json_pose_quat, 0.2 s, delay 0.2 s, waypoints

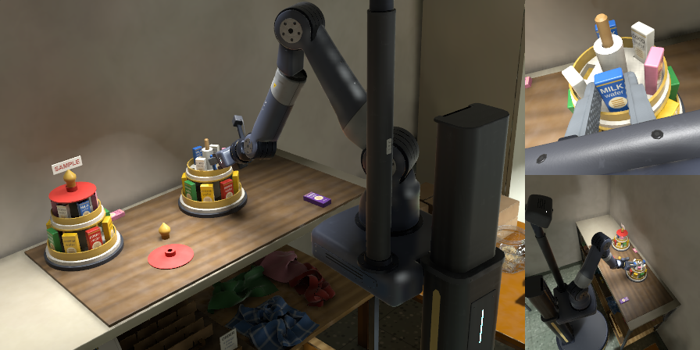R 566 178 167, 90 8 -43, 12 -99 7, 27. Base. Camera -922 1008 890, 76 -50 -42, -57 -82 -6
{"arm": {"position": [0.566, 0.178, 0.167], "rotation": [0.002, -0.842, -0.068, -0.535], "gripper": 0.027}, "base": [0.000, 0.000, 0.000]}

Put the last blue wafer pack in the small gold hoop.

{"arm": {"position": [0.560, 0.172, 0.161], "rotation": [0.034, -0.812, -0.045, -0.581], "gripper": 0.023}, "base": [0.000, -0.001, 0.000]}
